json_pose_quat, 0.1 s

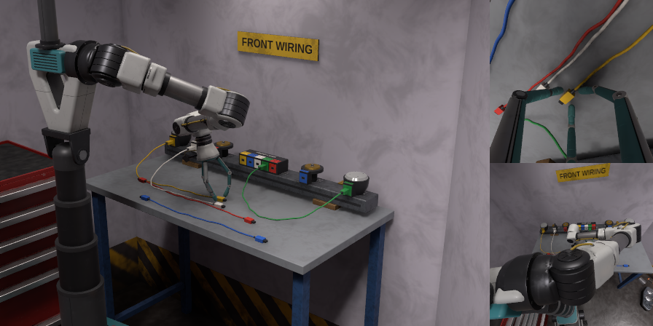R 448 -293 16, 0 -27 -96, 98 19 -5, 37, tips 0 -26 199, 21 12 198, -22 13 199. Base. Camera -1344 -1517 885, 81 50 -32, 52 -85 0
{"arm": {"position": [0.448, -0.293, 0.016], "rotation": [0.086, 0.627, 0.767, -0.105], "gripper": 0.037, "thumb": [0.000, -0.026, 0.199], "index": [0.021, 0.012, 0.198], "middle": [-0.022, 0.013, 0.199]}, "base": [0.000, 0.000, 0.000]}

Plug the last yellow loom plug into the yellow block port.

{"arm": {"position": [0.448, -0.295, 0.011], "rotation": [0.087, 0.627, 0.767, -0.106], "gripper": 0.038, "index": [0.022, 0.013, 0.199], "middle": [-0.021, 0.013, 0.199]}}
